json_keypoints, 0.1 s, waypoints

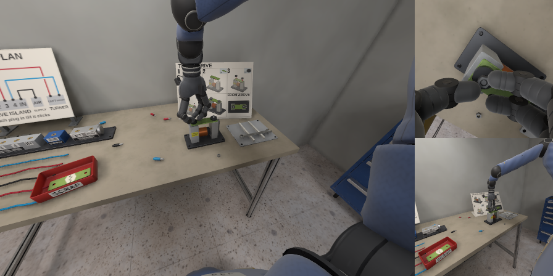R 624 -92 121, 0 0 -100, 57 -82 0, 6, tips 0 -15 160, 15 13 160, -15 13 160. Base. Head -14 40. Camera 137 -24 433, 74 -19 -64, -24 -97 0
{"arm": {"points": [623.4, -92.3, 241.2, 616.5, -81.2, 121.2, 631.3, -102.6, 121.2], "thumb": [0.0, -15.3, 159.5], "index": [15.2, 13.4, 160.5], "middle": [-15.2, 13.1, 160.1]}, "base": [0.0, 0.0, 0.000], "head": [-0.246, 0.697]}

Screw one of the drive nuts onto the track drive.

{"arm": {"points": [624.4, -93.0, 240.9, 617.5, -83.2, 121.0, 631.1, -101.6, 120.9], "thumb": [0.0, -16.3, 158.5], "index": [15.2, 12.3, 159.9], "middle": [-15.2, 6.9, 160.0]}, "base": [0.1, 0.1, 0.000], "head": [-0.236, 0.697]}
